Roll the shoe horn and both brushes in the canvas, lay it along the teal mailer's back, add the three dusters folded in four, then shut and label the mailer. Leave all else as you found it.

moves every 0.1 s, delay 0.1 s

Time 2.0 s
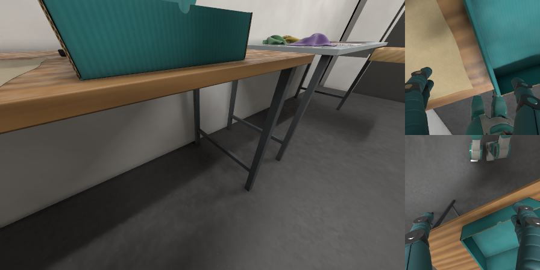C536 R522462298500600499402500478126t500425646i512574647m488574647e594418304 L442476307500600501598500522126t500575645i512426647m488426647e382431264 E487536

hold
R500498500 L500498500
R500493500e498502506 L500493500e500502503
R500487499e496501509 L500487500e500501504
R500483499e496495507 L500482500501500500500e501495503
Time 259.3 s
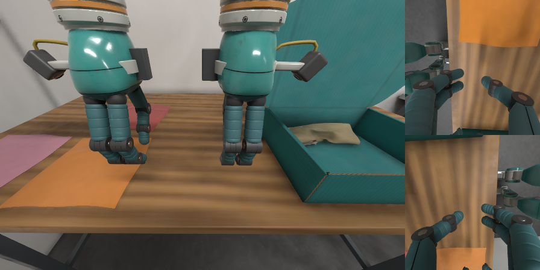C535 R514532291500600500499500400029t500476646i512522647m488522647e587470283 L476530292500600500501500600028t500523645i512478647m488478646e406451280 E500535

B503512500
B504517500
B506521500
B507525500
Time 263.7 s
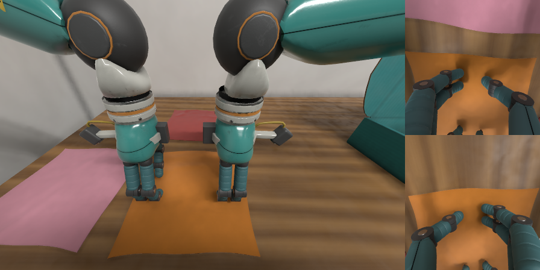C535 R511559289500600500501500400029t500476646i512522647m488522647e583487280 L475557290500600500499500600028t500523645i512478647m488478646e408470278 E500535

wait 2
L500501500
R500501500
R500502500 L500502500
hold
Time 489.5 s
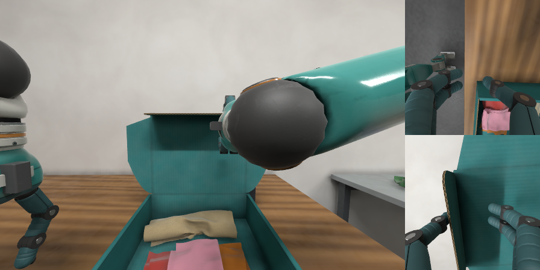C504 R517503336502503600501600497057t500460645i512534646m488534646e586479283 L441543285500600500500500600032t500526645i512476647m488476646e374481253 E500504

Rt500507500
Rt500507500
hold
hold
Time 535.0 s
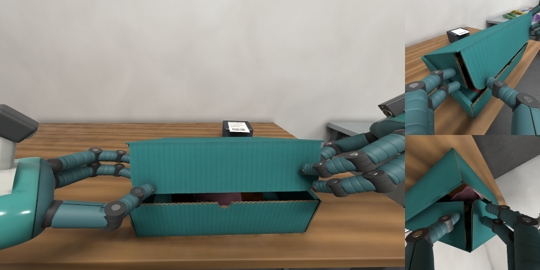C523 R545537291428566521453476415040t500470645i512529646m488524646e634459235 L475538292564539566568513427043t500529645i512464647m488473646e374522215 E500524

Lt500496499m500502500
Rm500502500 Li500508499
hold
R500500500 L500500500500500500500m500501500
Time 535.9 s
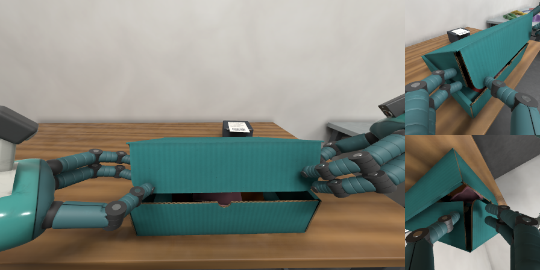C523 R545536290428566521453476415042t500470645i512529646m488528647e634459235 L475538292564539567568512428039t500527645i512466647m488476646e374522215 E500524

R514496497503497501500t500470498i500522500m500522500 L499500498t500497499e501502495
R518494496505496501500t500476498 L499500497t500499500m500500501e502504493
R515493497506494501500t500492499 L499500497i500504500m500499501e502504493
R509492499507493501500t500502501 Lt500501501i500503500m500498501e502505495
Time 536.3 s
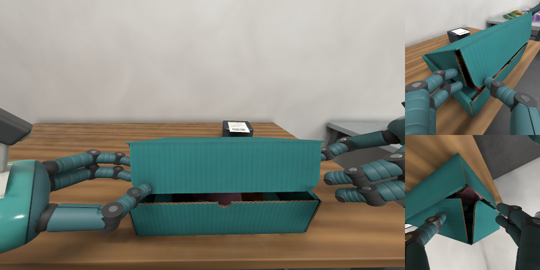C523 R552534289426564521459481411093t500441645i512551647m488551647e637459228 L475538291564539567568512428037t500526645i512468647m488476646e375523212 E500524

R504491501508493501500t500506501 Lt500501500
R502492502508493501500 L500500500i500502500e503505496
R501491504508493502500 Lm500499500e505506494
R501491505508493502500
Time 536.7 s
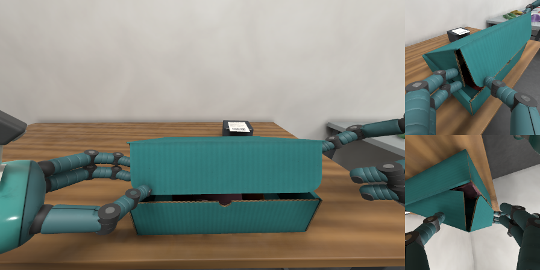C523 R553530289422560520469492405090t500446646i512553646m488552647e637458226 L475538290564539567568512428040t500528645i512468647m488475647e376525210 E500524

R501491505508493501500 Lm500499500e503505496
R501492505507493501500 L500501500
R501493505507493501500 Le504506496
R500494505508493501500
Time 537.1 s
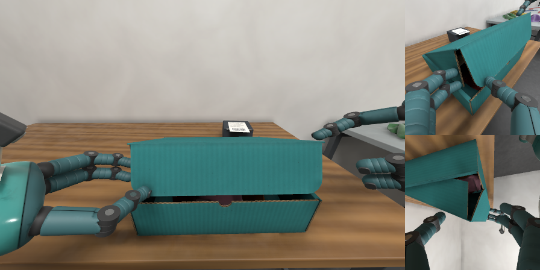C523 R554526291419556518480502402089t500446646i512553646m488552647e637459226 L475538290564539567568512428041t500529645i512468647m488474647e377528208 E500524

R500495504508493502500 L500500500e504504497
R500496503508492502500
R500498502508493501500
R499500501507493501500
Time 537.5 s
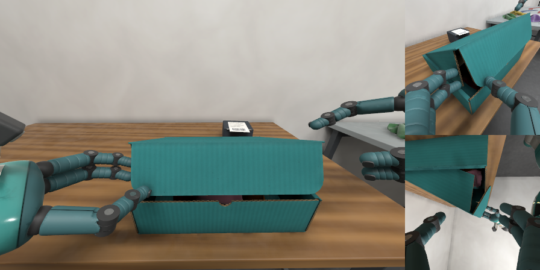C523 R554524293416553516489513401089t500446646i512553646m488552647e637460227 L475538290564539567568513428040t500529645i512468647m488474647e378528207 E500524

R497500501507493501500 Lt500500501
R494500500508493501500
R490502500506495501500
R486505501503497501500
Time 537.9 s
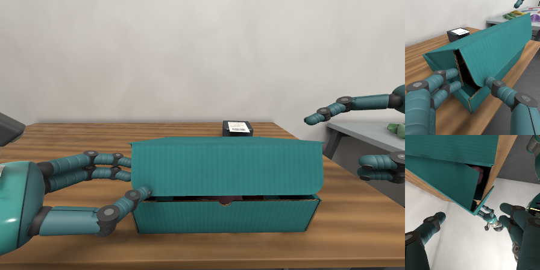C523 R552524293414549512501525403089t500446646i512553646m488552647e637463229 L474538290564539567568512428040t500529646i512469647m488474647e378528207 E500524

R482508502
R479512503
R481511503
R485509502 Lt500499499i500501500
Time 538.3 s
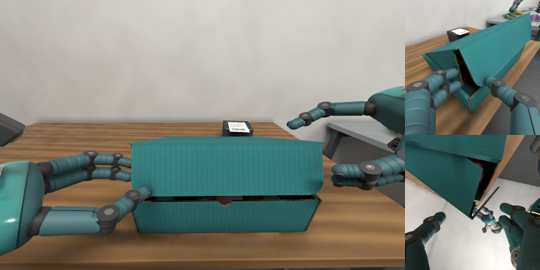C523 R544528294413549511502527404089t500446646i512553646m488552647e635468235 L474538290564539567568512428040t500529646i512469647m488474647e378528207 E500524

R491506501
hold
R500500500
hold
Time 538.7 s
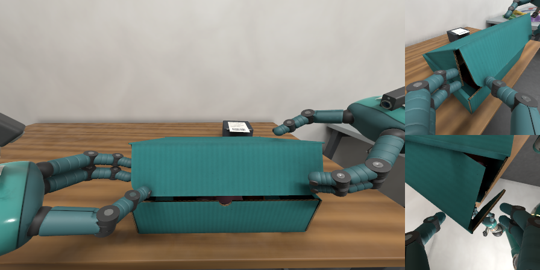C523 R540530295413549512502527404089t500446646i512553646m488552647e634469237 L474538290564539567568512428040t500529645i512469647m488474647e378528207 E500524

Rt500501500i500498500m500498500
R499501500t500509500i500489500m500490500
R498502501499501500500t500511500i500487500m500488500
R498503501498501500500t500510500i500487500m500488500
R500502501t500507500i500495500m500490500
R500502501t500493500i500495500m500495500
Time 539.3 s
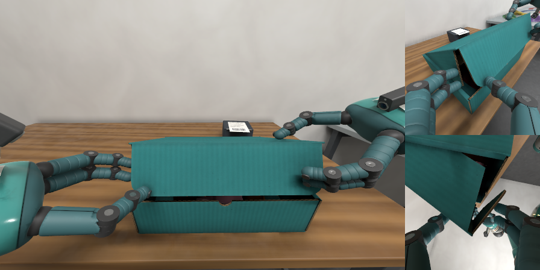C523 R540531295414549512501526403069t500455646i512541646m488542647e634470238 L474538290564539567568512428040t500529645i512469647m488474647e378528207 E500524

R500502502t500495500i500499500m500499500
R500502502501500500500t500506499i500491499m500494499
R500502503503500500500t500520498i500484498m500486498
R500502504505500500500t500526496i500479496m500482496 Lt500502500i500502499m500497500
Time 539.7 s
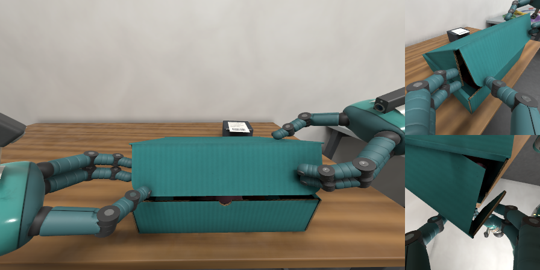C523 R540532295413549512501526404066t500455645i512539646m488535646e634470238 L474538290564539567568513428040t500528645i512469647m488474647e378529207 E500524

R500502504506500500500t500521497m500486497
R500501503505500500500t500518496i500478496m500486497 Li500502500m500498500
Rt500509498i500483498m500493500
Rt500505499i500488499m500497501
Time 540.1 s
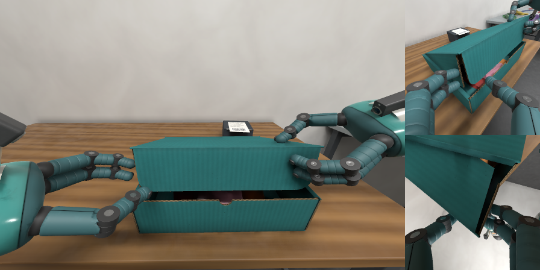C523 R540532297414548516502534406038t500469644i512528645m488520644e634471238 L475538290564539567568513428042t500530645i512470647m488471647e378529207 E500524

Rt500502500i500493500m500500501
Rt500500501i500495500m500501501
Rt500499501i500496500m500502501 L499500500
Ri500496499m500503501 L497499500e500500496
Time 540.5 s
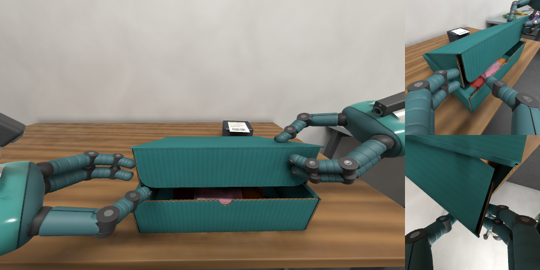C523 R540532297414548515502534406040t500466645i512527647m488520645e634471238 L474538290564539567568513428042t500530645i512470647m488471647e378528207 E500524

Rt500499500i500496499m500503501 L493498500e499499493
R499501500501500500500i500497500m500503501 L490497501e497497492
R499503500502500500500 L488496501e495495491
R500504500503500500500i500497500 L486495501e495494490
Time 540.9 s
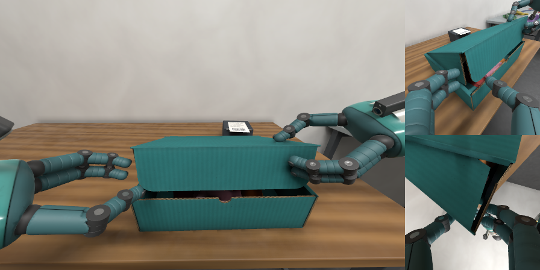C523 R540532297414548516502534406045t500464646i512528647m488523646e634472238 L471537290564539566568512428042t500530645i512471647m488471647e377527204 E500524

R500505499503500500500t500501500m500501500 L486494501e493491492
R500507498503500500500m500501500 L486494502e490487495
R500507499503500500500 L486493503
R500507499503500500500i500497499m500501500 L486494503
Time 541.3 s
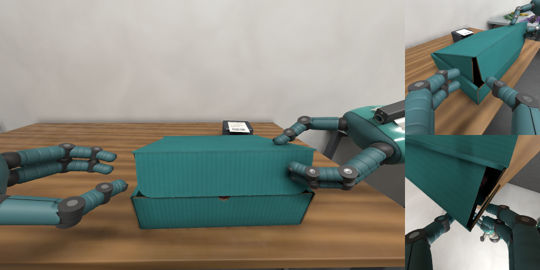C523 R540535296414547518502538408046t500463646i512529647m488524646e635474237 L465534291564539566568513428042t500530645i512471647m488471647e373522202 E500524

R500506499503500500500 L487494504
R500506499503500500500t500501500 L487493506
R500506499503500500500 L488493507
R500505499 L490495506
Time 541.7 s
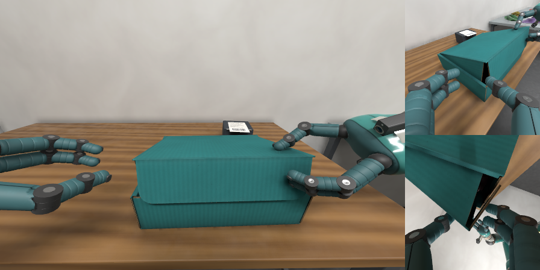C523 R540537296414546520502542409047t500463646i512529647m488525646e635475236 L460532293564539566568513428042t500530645i512471647m488471647e369516202 E500524

R500504500502500500500 L492496505
R500503500t500501500 L494497504
L497498503
hold
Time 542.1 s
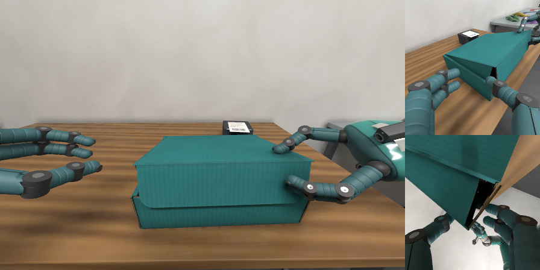C523 R540539295414546521502545410047t500463646i512528647m488525646e635477235 L456530295564539566568512428042t500530645i512471647m488471647e366510203 E500524

hold
R500500501
R500498504497500500500t500501500i500499500
R500496508494500500500t500499500i500501500 L500500500
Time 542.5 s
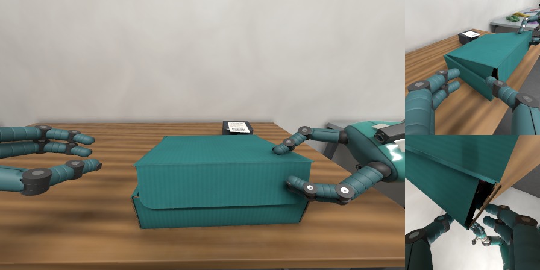C523 R540539295414546520502544410047t500463646i512529647m488525646e635477236 L456529295564539567568513428042t500530645i512471647m488471647e366510203 E500524

R499495508493500500500t500498500i500501500m500502500
R499496506493500500500t500496500i500502500m500504500
R499495506492500500500t500495500i500503500m500505500
R499494507491500500500t500491500i500511500m500514500
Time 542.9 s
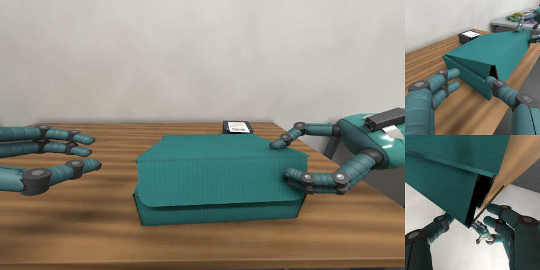C523 R540537298413547516502535406051t500461646i512532647m488527646e634475239 L456529295564539567568513428042t500530645i512471647m488471647e366510203 E500524

R500494507491500500500t500493500i500513499m500514500
R500494505492500500500t500498500i500512499
R499494504493500500500t500502500i500508499
R499495503495500500500i500503500
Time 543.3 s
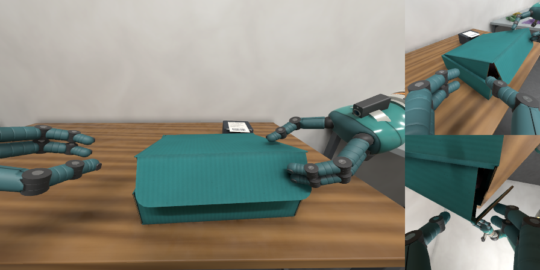C523 R540534301413549509502521402072t500454646i512545646m488541647e632473243 L456529295564539567568513428042t500530645i512471647m488471647e366510203 E500524

R500495502496500500500i500498500
R500496502497500500500i500496500m500501500
R500498501498500500500
R500499501i500496500
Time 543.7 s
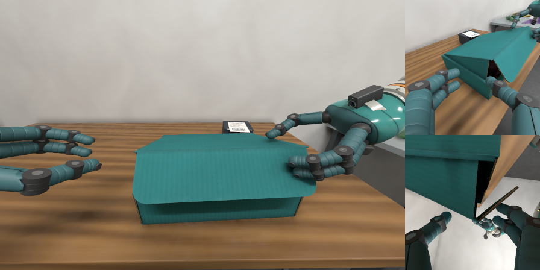C523 R540532302413550506502515401071t500456646i512546646m488542646e631472244 L456529295564539567568513428042t500530645i512471647m488471647e366510203 E500524

Ri500496501
Ri500495501
hold
Ri500495500
